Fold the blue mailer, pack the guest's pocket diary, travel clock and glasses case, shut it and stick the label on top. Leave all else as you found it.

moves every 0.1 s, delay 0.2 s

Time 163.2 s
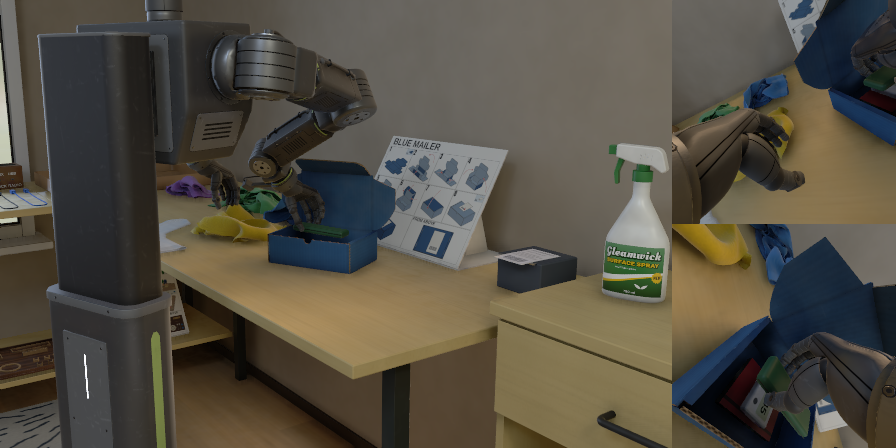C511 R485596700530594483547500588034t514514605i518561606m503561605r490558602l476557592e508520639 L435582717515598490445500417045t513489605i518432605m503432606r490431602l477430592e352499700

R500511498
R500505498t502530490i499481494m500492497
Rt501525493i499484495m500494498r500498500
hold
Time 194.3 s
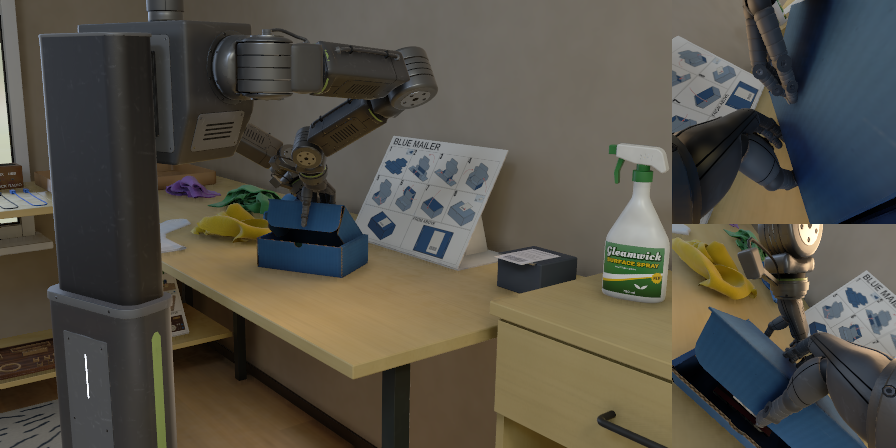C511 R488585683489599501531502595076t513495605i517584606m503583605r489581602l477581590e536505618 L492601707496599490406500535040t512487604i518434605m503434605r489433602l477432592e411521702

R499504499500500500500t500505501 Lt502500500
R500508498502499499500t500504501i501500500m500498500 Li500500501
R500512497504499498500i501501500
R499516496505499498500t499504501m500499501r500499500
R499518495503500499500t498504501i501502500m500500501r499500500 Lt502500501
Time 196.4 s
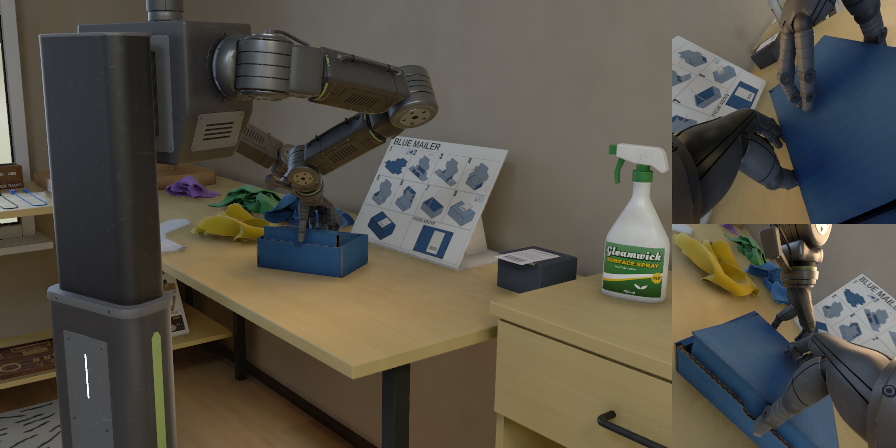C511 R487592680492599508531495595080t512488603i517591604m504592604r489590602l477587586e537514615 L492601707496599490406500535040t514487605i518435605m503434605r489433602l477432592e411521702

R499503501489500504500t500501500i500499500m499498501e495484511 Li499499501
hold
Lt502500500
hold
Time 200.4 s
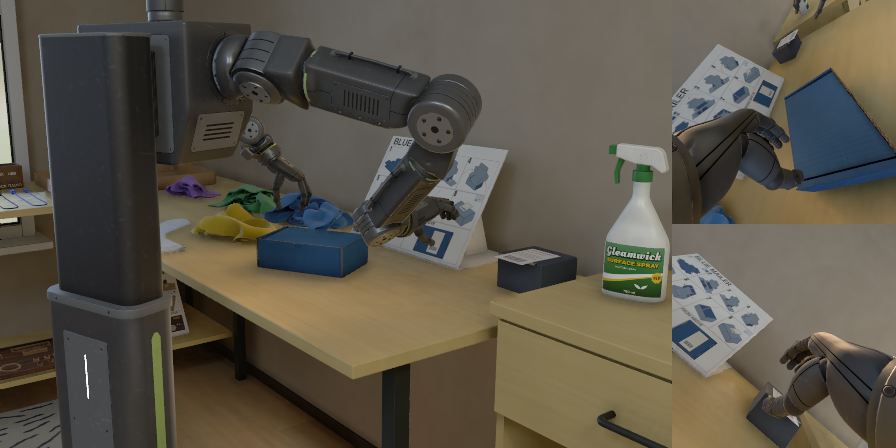C511 R558579624557561554545421541050t512508604i518571605m503571605r489571602l477573591e543517543 L475581704499600500401499513040t513487605i517434606m503434605r489433602l477432592e398488707

R543520483509507491500e485530491
R541528497506505494500e485538501
R536533509e485541508
R530533514e485540512
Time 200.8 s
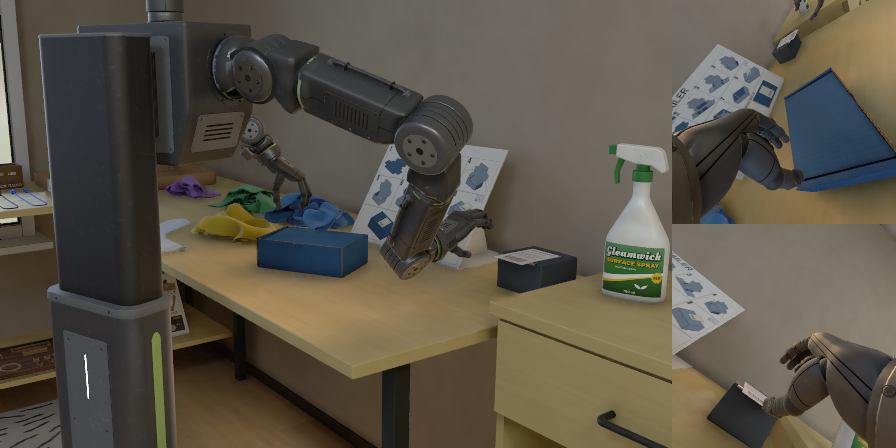C511 R574584618567548557539412527050t512508604i518571605m503571605r489571602l477573591e538528539 L475581704499600500401499513040t513487605i517434606m503434605r489433602l477432592e398488707

R519524511e489527509
R509513505
hold
hold
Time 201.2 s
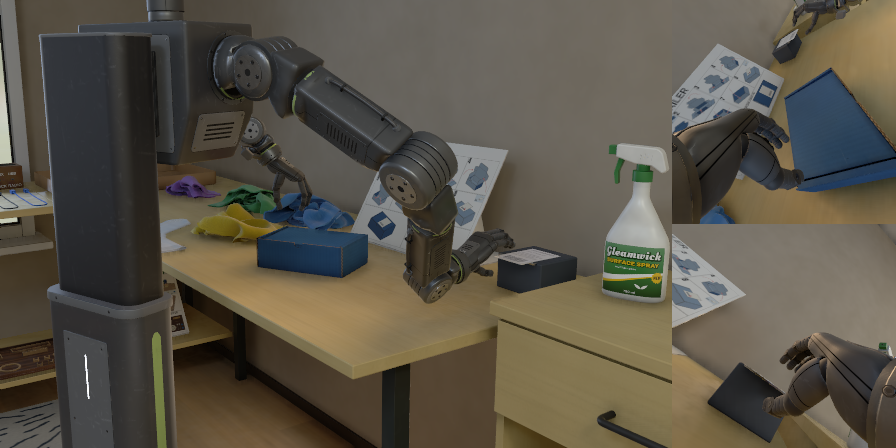C511 R582593622568547556539412526050t512508604i518571605m503571605r489571602l477573591e533539543 L475581704499600500401499513040t513487605i517434606m503434605r489433602l477432592e398488707

hold
hold
hold
R507501505t500505500i500495500m500496500r500496500l500495500
R516502510500501500500m500495500r500495500l500494500
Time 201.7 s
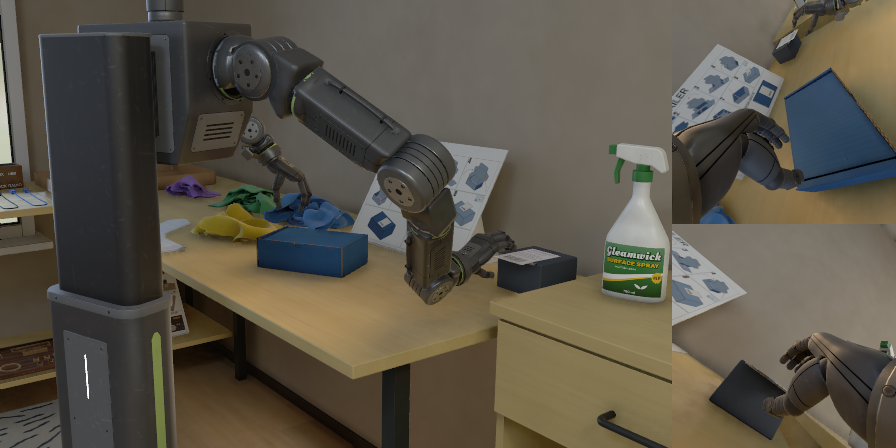C511 R582594622568547556539412526050t512508604i518571605m503571605r489571602l477573591e533539543 L475581704499600500401499513040t513487605i517434606m503434605r489433602l477432592e398488707

R523502514t500505500i500495500m500495500r500495500
R522502514t500504500i500495500m500495500r500495500l500495500
R515501510t500504500i500495500m500495500r500495500l500494500
Rt500504500i500495500m500495500r500495500
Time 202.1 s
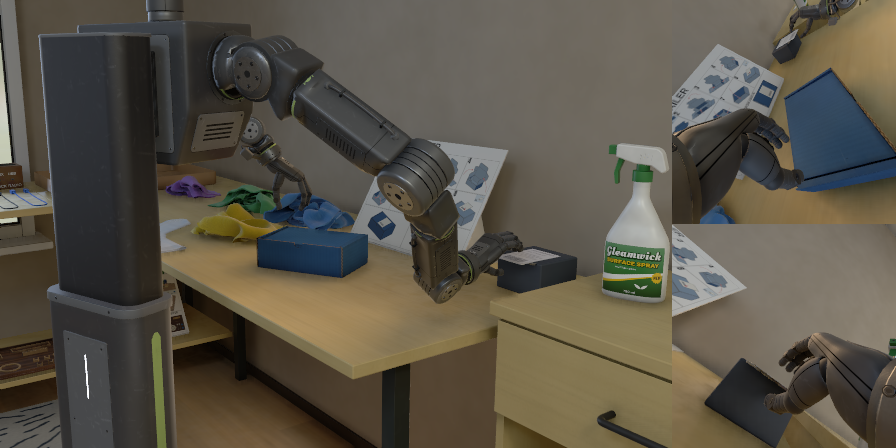C511 R589594626569547555539412526039t513514604i518565605m503565605r489566602l477566592e533542547 L475581704499600500401499513040t513487605i517434606m503434605r489433602l477432592e398488707

Rt500504500i500495500m500495500r500494500l500495500
Rt500504500i500495500m500495500r500494500l500495500
Rt500504500i500495500m500495500r500494500l500495500
Rt500504500i500495500m500495500r500494500l500495500
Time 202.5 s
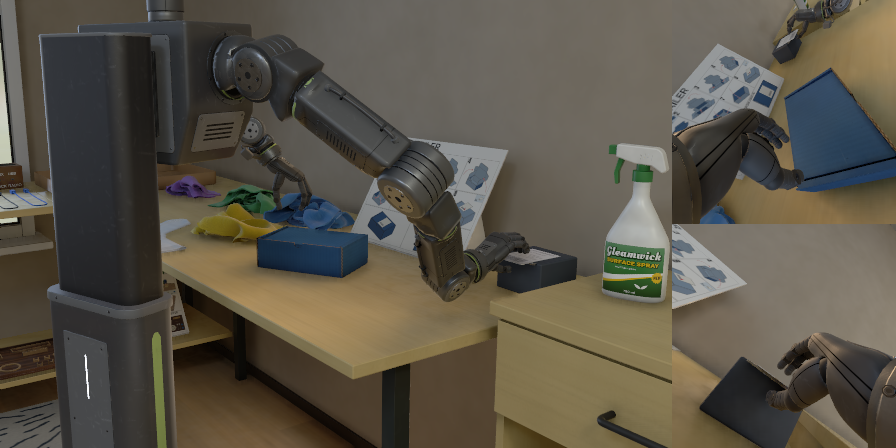C511 R591594628569547555540412526028t513518604i518559605m503559605r489559602l477559592e534543548 L475581704499600500401499513040t513487605i517434606m503434605r489433602l477432592e398488707

Rt500504500i500495500m500495500r500494500l500495500
Rt500504500i500495500m500495500r500494500l500495500
Rt500505500i500495500m500495500r500494500l500496500
Rt500505500i500495500m500495500r500494500l500496500
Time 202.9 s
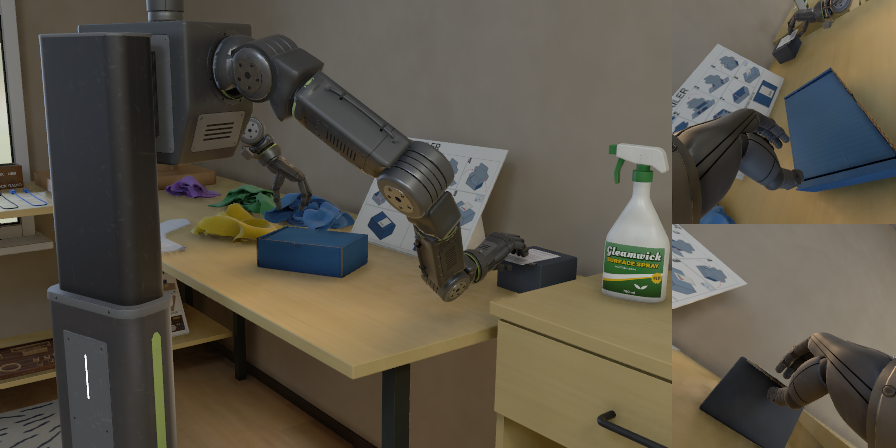C511 R591594628569547555540412526017t513523605i518553605m503553605r489552602l477553592e534543548 L475581704499600500401499513040t513487605i517434606m503434605r489433602l477432592e398488707

Rt500505500i500494500m500495500r500494500l500496500
Rt500505500i500494500m500495500r500494500l500496500
Rt500505500i500494500m500495500l500495500
Rt500505500i500495500m500495500l500495500
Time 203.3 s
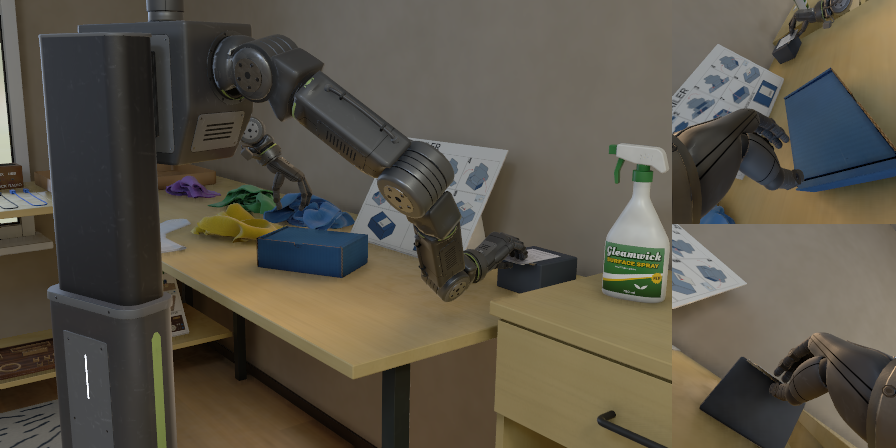C511 R591594628569547555540412526006t513528605i518546606m503547605r489545603l477548592e534543548 L475581704499600500401499513040t513487605i517434606m503434605r489433602l477432592e398488707

Rt500505500m500498500r500499499
Ri500499499m500500499
Rt500507497i499495498m500497498r500497499l500496500
Rt501512495i499491497m500495497
